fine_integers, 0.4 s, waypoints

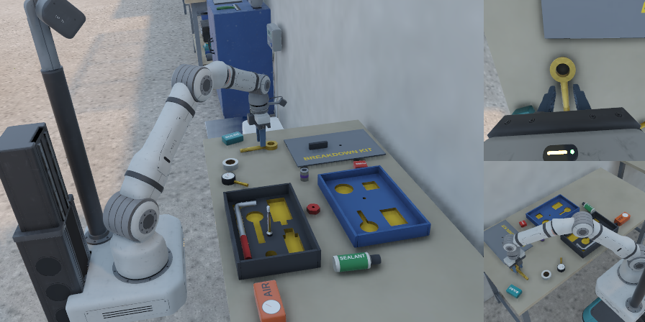R 490 502 35, 0 0 -100, 9 -100 0, 34. Base. Camera 255 -990 813, 9 86 -49, 99 -14 -7
49021,50199,3530,31355,1460,-14,3435,0,0,0

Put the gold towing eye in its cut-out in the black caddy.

49019,50186,1895,31354,1467,-15,3436,-1,0,-1
